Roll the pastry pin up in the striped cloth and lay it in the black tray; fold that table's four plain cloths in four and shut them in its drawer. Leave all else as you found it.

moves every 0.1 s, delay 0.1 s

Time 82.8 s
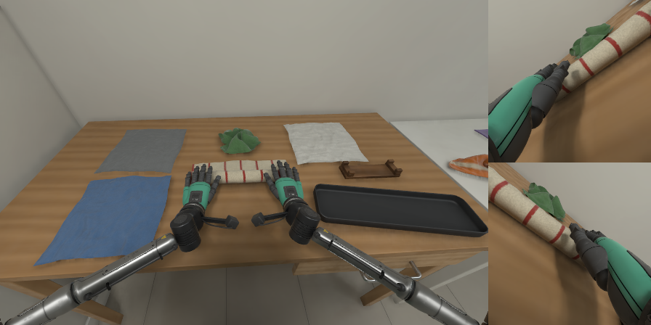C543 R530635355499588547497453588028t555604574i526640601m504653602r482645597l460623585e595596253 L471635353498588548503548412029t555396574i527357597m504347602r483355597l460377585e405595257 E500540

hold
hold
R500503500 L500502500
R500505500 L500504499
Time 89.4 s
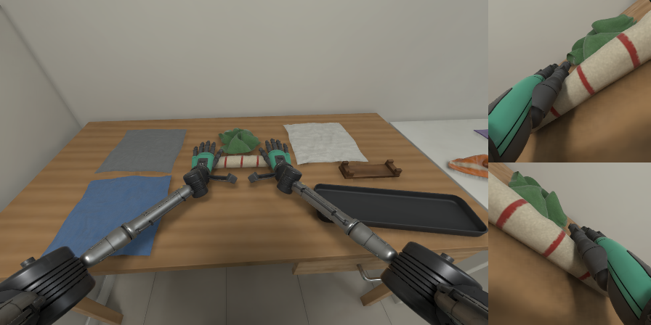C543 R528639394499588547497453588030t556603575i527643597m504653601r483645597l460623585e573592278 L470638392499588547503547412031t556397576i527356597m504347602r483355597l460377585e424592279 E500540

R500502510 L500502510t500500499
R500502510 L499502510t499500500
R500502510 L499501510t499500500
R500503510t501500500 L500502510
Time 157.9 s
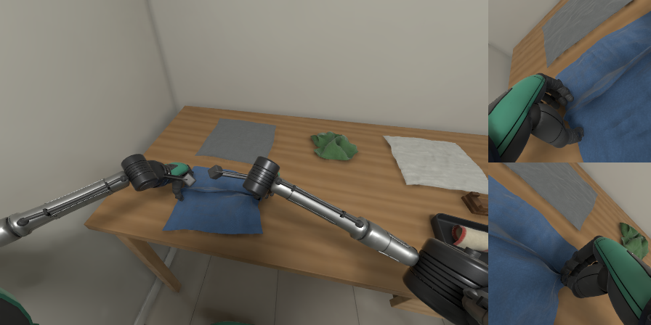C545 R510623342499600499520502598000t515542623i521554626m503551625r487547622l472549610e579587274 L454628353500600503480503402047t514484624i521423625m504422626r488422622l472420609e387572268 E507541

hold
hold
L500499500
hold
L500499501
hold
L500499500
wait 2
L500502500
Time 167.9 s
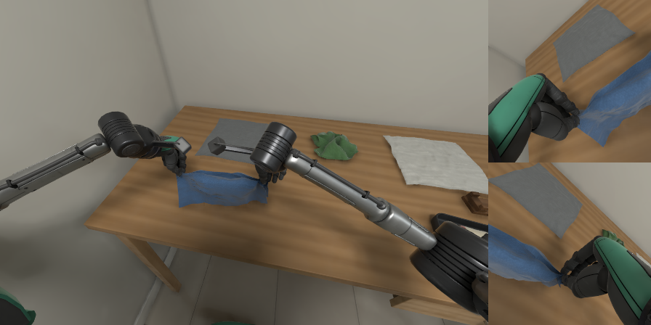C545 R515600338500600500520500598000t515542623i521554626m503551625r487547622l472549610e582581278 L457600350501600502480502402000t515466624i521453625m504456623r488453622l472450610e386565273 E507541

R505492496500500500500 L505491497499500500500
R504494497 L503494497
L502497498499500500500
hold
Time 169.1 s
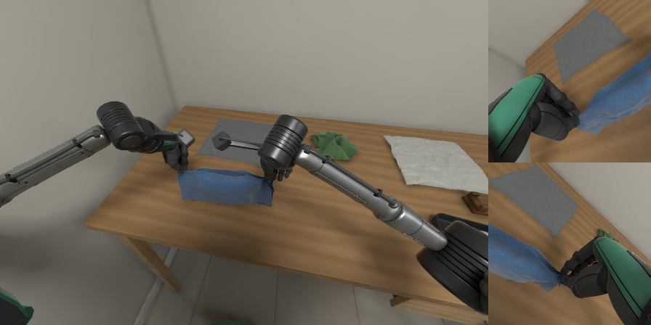C545 R517597336500600500520500598000t515542623i521554626m503551625r487547622l472549610e584581278 L459597348500600500480500402000t515466624i521453625m504456623r488453622l472450610e386565274 E507541

hold
R500501500 L500501501
R501503501499500500500 L501503501499500501500
R502506502498500501500 L502506502498500501500
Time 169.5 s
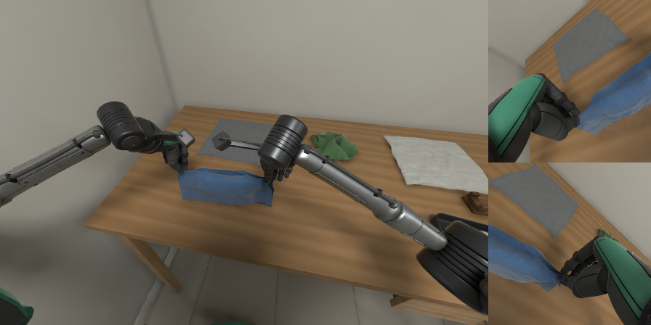C545 R517598337500600500520500598000t515542623i521554626m503551625r487547622l472549610e584581277 L459598348500600500480500402000t515466624i521453625m504456623r488453622l472450610e387566274 E507541

R503508503498500501500 L502508503498500501500
R503511504497500501500 L502510504497500501500
R504512504497500501500 L503511504497500501500
R504513506496500501500 L503513506497500501500
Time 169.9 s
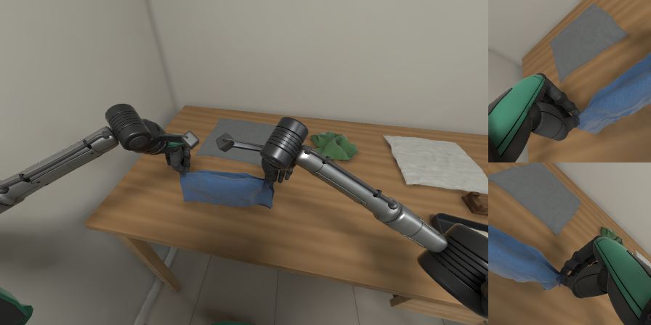C545 R518601338499600496520504598000t515542623i521554626m503551625r487547622l472549610e584582276 L460601350499600496480496402000t515466624i521453625m504456623r488453622l472450610e389568276 E507541

R504513508496500501500 L504513508496500501500
R504513510496500500500 L503512511496500501500
R504512512496500501500 L504512512496500500500
R504511513496500501500 L504512512496500500500
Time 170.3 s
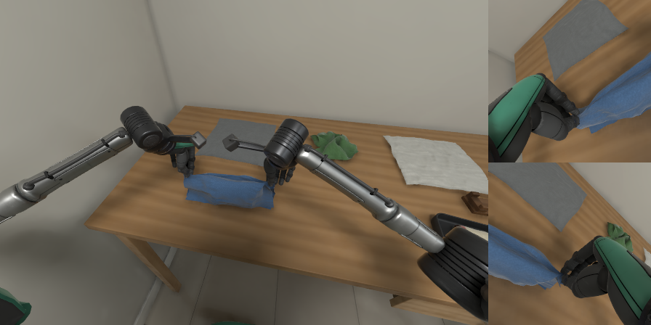C545 R519607341498599490520510598000t515542623i521554626m503551625r487547622l472549610e583582276 L461607353497599490480490403000t515466624i521453625m504456623r488453622l472450610e394572280 E507541

R503511513497500501500 L504511513496500501500
R503511513497500501500 L503511513496500501500
R504511513496500501500e498496504 L503511513496500501500
R504511513496500501500 L503511513497500501500
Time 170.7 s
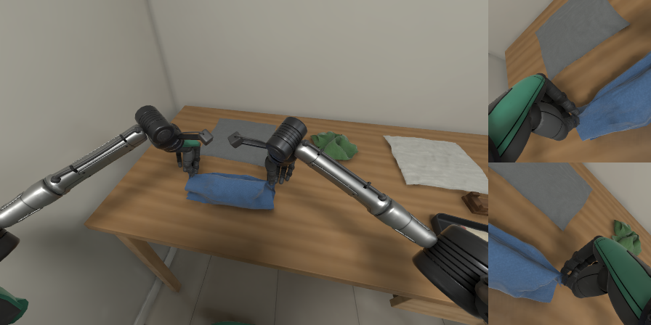C545 R521612347496599484519516597000t515542623i521554626m503551625r487547622l472549610e582582278 L463612358497599484480483403000t515466624i521453625m504456623r488453622l472450610e400574285 E507541

R504512512496500501500 L504511512497500501500
R504511512496500501500 L504511512496500501500
R503511513496500501500 L503511513496500501500
R503511514496500500500 L503511514496500501500
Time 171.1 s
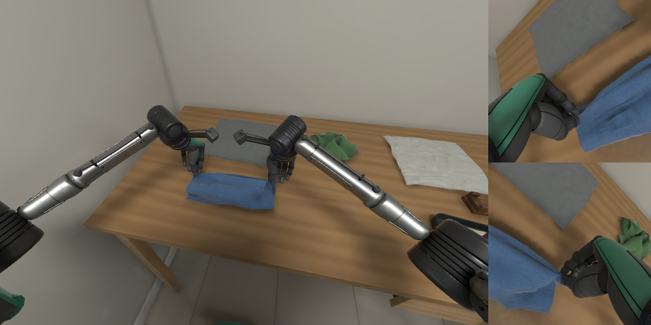C545 R522617352495597478519523596000t515542623i521554626m503551625r487547622l472549610e580581280 L465617363495597478480477405000t515465624i521453625m504456623r488453622l472450610e406576289 E507541

R503511513495500501500 L503512513495500501500
R503511513495500501500 L503511513495500501500
R504511513495500501500 L503511513496500501500
R503510512496500501500 L503510513496500501500
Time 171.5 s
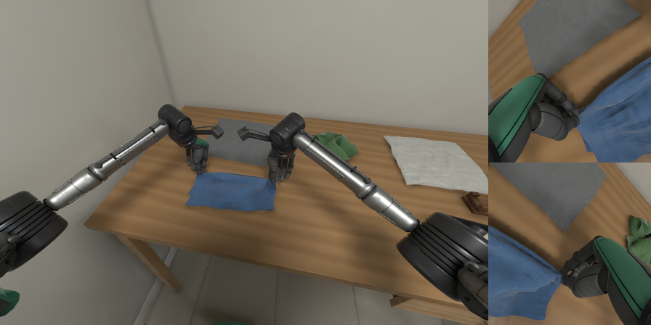C545 R523622357494595471518530594000t515542623i521554626m503551625r487547622l472549610e575579282 L466621369494595471481470407000t515465623i521453625m504456623r488453622l472450610e413576294 E507541

R503509511496500501500 L502509511496500501500
R502508510497500501500 L502507510497500501500
R502506508498500500500 L502506508497500501500
R502505505498500500500 L501504506
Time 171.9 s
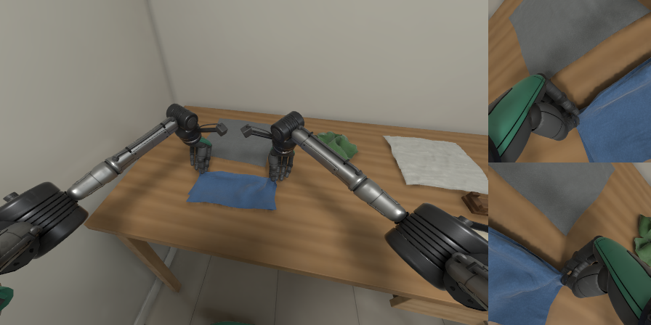C545 R525626361492593465518536592000t515542623i521554626m503551625r487547622l472549610e571577285 L467625373493594465481465408000t515465623i521453625m504456623r488453622l472450610e419575297 E507541

R501503504 L501503503499500500500
R500501502 L500502502
hold
hold
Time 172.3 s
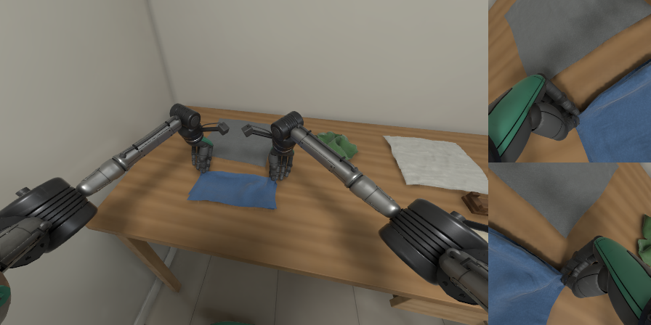C545 R525627363492593464518537591000t515542623i522554626m503551625r487547622l472549610e570577285 L467627375492593464481463409000t515465623i521453625m504456623r488453622l472450610e421575298 E507541

hold
R501501501t504527486i498481491m501493496r500502500l500502500 L500501501t504470487i498516492m501505497r500498500l500499500
R501502503t502512495i499492496m501501499r500508500l499506500 L501502503t502484494i499501499m500495500r499492500l498493501
R501503504t501494500i500507499m501510500r500513501l499518501 L501502504t500500499i500488500m500486501r500487501l500486500
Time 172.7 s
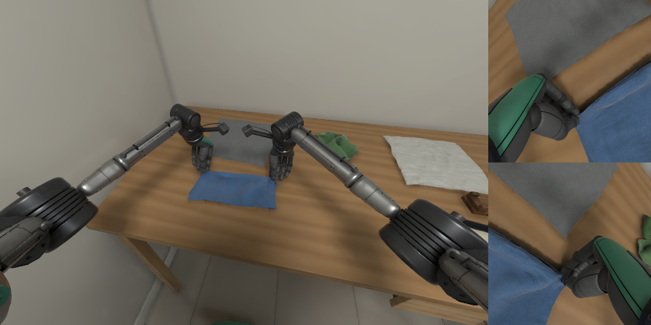C545 R525627363492593464518537591000t515543623i521555626m503552625r487550622l472551609e570577286 L467627375493593464481463409000t515464623i521451625m503454624r487451622l472449610e421575299 E507541

R501503504t500486502i500511500m501513501r500515500l500513500 L501502503t500507501i500484500m501481503r500486500l501484500
R500501503t500484502i500510499m500512501 L500502503t500512502i500485499m501483501r501492499l501489499
R500500503t500490502i500506500m500506501r500506499l501504499 L500501503t500508502i500491500m501492500r500494499l501495499
R500500503t500497500i500501500m500501500 L501500503i500498501
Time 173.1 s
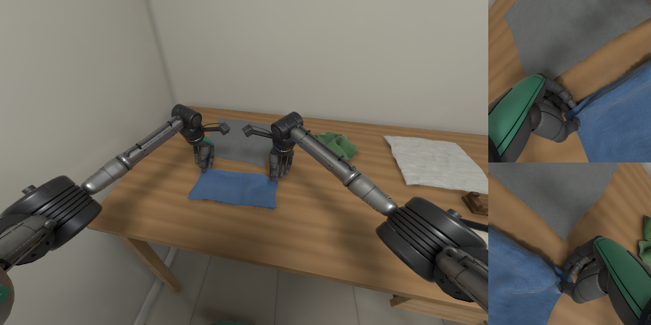C545 R526628365493593464518537591022t515529625i521565625m504566625r487564622l472565609e569576286 L468628377493593464481463409022t515471624i521434625m504434625r488437621l472433609e423575299 E507541

R501500503 L501499503i500501501m500501500
R501499503 L501499503t500499500
R501499503 L501499503
hold
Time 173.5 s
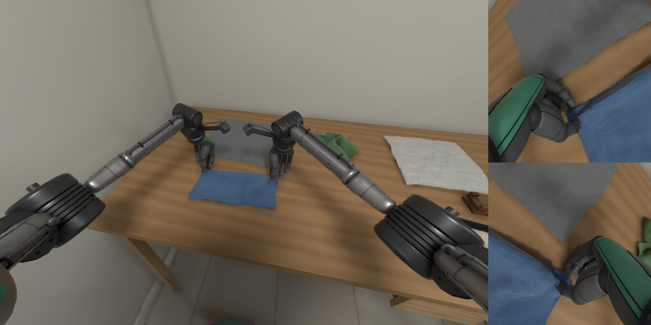C545 R526628366492593464518537591021t515529624i521565626m504565625r487565621l472567609e568575287 L468628378493593464481463409021t515471624i521435626m504435625r487435621l473433609e424574300 E507541

L500500501
R500500500
hold
L500499500
R501499502 L500499502
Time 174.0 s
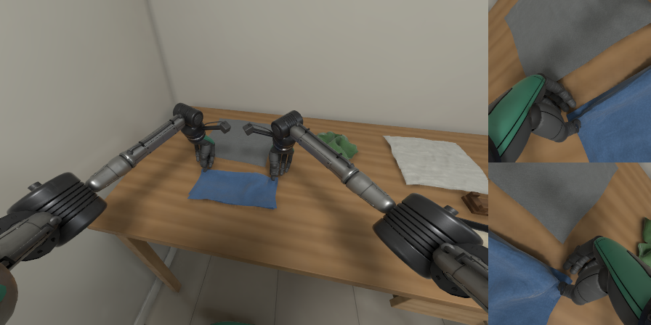C545 R526628367493593464518537591021t515529624i521565626m504565625r487565621l472567609e568575287 L468628378492593464481463409021t515471624i521435626m504435625r487435621l473433609e424574300 E507541

R501498505 L501498505
R502498509 L502498508
R502497511 L502497510
R502494511 L502493511
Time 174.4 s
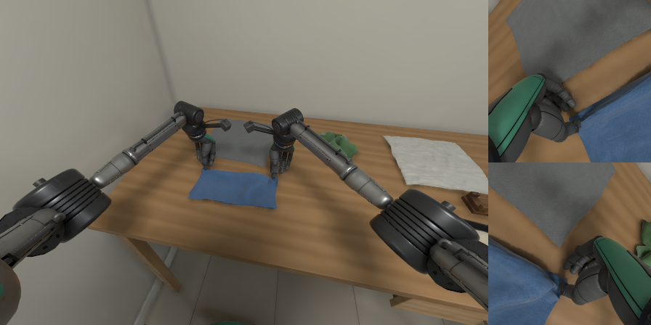C545 R527628370492593464518537591021t515529624i521565626m504565625r487565621l472567609e566573289 L469627381493593464481463409021t515471624i521435626m504435625r487435621l473433609e427573302 E507541

R502489510 L502489511
R501484508 L502484509
R501479506500500500500 L501480507
R501478505 L501478505
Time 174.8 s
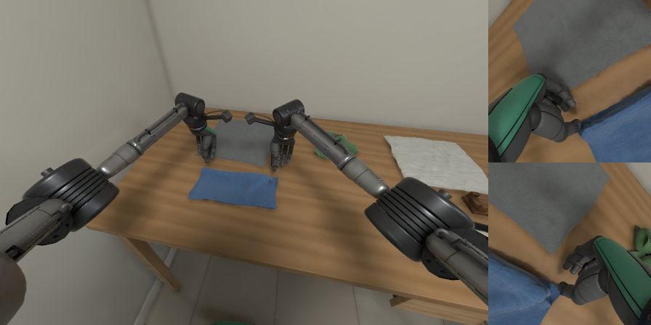C545 R527621373492593464518537591021t515529624i521565626m504565625r487565621l472567609e564569291 L469621385493593464481463409021t515471624i521435626m504435625r487435621l473433609e430569305 E507541

R500479505 L500479504
R498483504503501499500 L498483504503500500500e493493501
R496487503506501498500 L495488503506500499500
R495490502508501498500 L493490502508501498500
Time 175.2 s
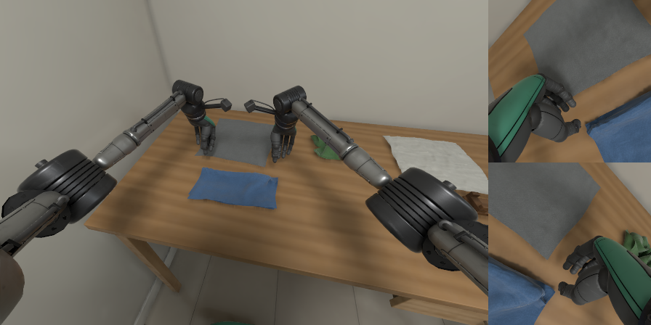C545 R527614375493594468519533592021t515529624i521565626m504565625r487565621l472567609e564567292 L469614387493594468481467408021t515471624i521435626m504435625r487435621l473433609e428567305 E507541

R494491501509501498500 L493491501509501498500
R495491502509501498500 L493492501508501498500
R495491502508501499500 L494491502508501498500
R495491502507501499500e507500499 L494492502508500498500
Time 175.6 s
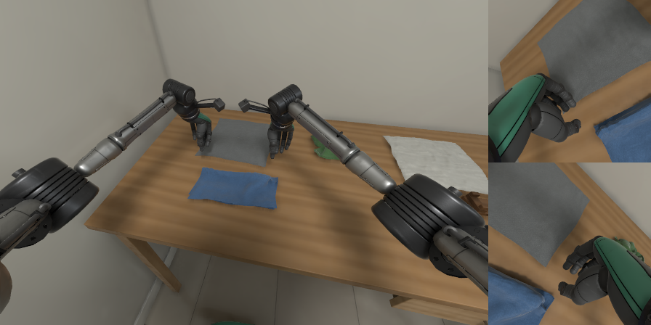C545 R525611377495598480521521595021t515529624i521565626m504565625r487565621l472567609e567569291 L466610389495598480479479405021t515471624i521435626m504435625r487435621l473433609e421569302 E507541

R495492501507501498500 L494493501507500498500
R495493501506500499500 L495494501506501499500
R496495501505500499500 L496493501505501499500
R498496501504501499500 L497496500503500499500
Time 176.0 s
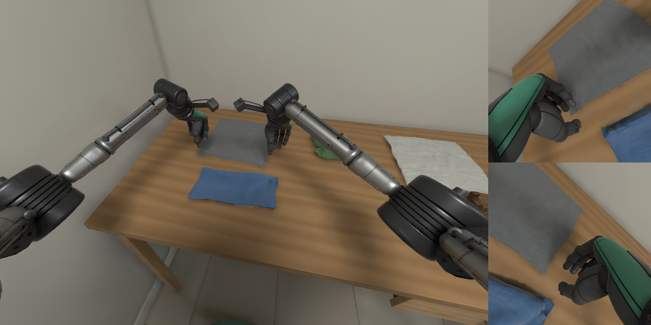C545 R523608378498599489522512597021t515529624i521565626m504565625r487565621l472567609e569569290 L464607390497599489478489403021t515471624i521435626m504435625r487435621l473433609e416570300 E507541

R499497500 L498498500502500499500
R500499500501500500500
L499499500501500500500
hold
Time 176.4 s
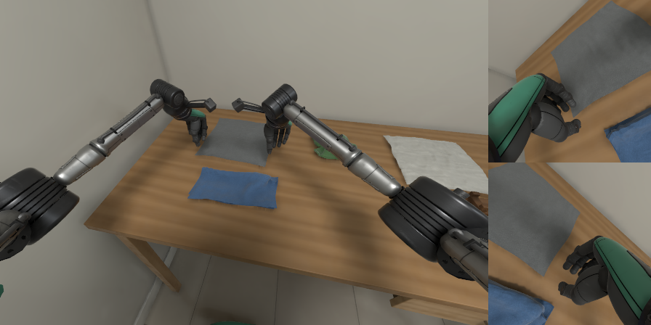C545 R522607378498600491523509597021t515529624i521565626m504565625r487565621l472567609e569569290 L463607390498600491478491403021t515471624i521435626m504435625r487435621l473433609e415570299 E507541

hold
E499502
E495518
E488547
E480578
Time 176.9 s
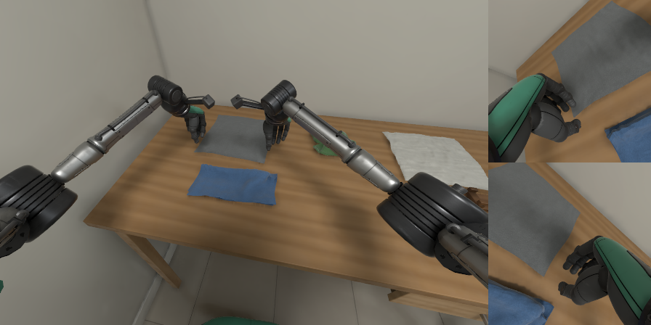C548 R520606379498600491521509597021t515529624i521565626m504565625r487565621l472567609e568568292 L460606390498600491479491403021t515471624i521435626m504435625r487435621l473433609e414569298 E506545

E476595
E477590
E484564
hold
